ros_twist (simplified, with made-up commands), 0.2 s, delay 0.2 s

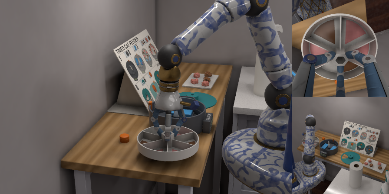R 265 357 79, -1 4 -100, 37 93 3, 28, tips 0 -22 145, 19 12 145, -19 11 145. Base. Camera -459 1245 641, 63 -69 -36, -74 -67 -2

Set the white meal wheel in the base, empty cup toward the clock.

twist: {linear: {x: 0.029, y: -0.050, z: 0.131}, angular: {x: -0.03, y: -0.01, z: -0.61}}
gripper: {position: 0.013}
thumb: {thumb_x: 0.000, thumb_y: 0.000, thumb_z: 0.000}
index: {index_x: 0.000, index_y: 0.000, index_z: 0.000}
middle: {middle_x: 0.000, middle_y: 0.000, middle_z: 0.000}
cmd_vel: {linear: {x: 0.000, y: 0.000}, angular: {z: 0.00}}
